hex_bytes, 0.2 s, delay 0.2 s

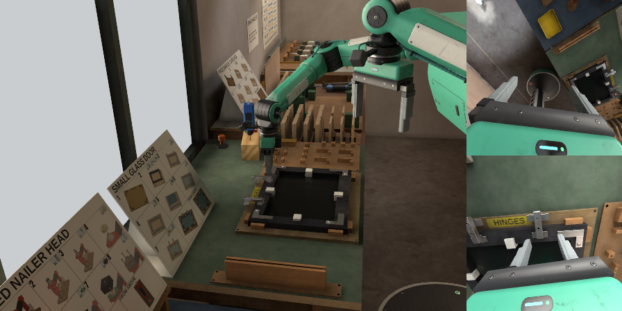R 84 750 1578, -1 100 0, 15 0 99, 56. L 281 355 948, 1 100 0, -56 0 83, 110. Base. Camera 821, -2 41 91, 100 6 0

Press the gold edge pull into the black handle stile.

769A4A7C07FB8025B21E37FD8057FE800800800000800800800
